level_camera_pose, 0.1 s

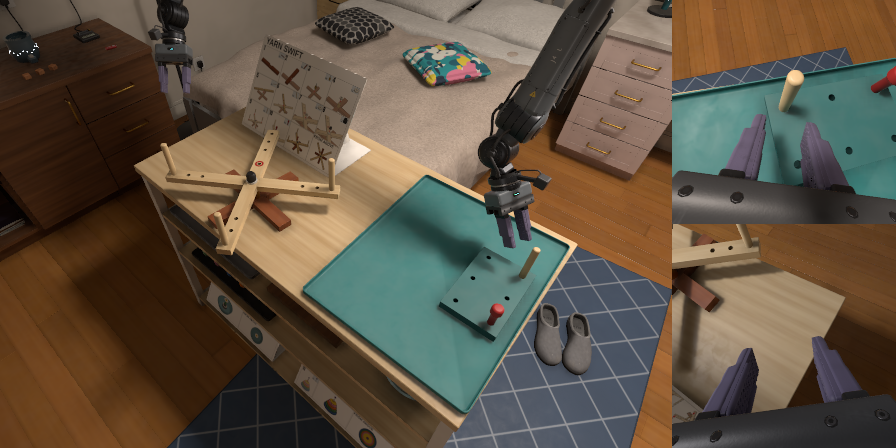R -481 640 1140, -3 79 -61, -100 0 5, 56. L 413 721 619, 28 79 -55, -89 0 -46, 38. Base. Camera 825, 0 74 68, 100 0 0
R380660535497579439400500505056 L603680405528579445411500454038 B500500500

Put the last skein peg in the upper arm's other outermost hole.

L605683401
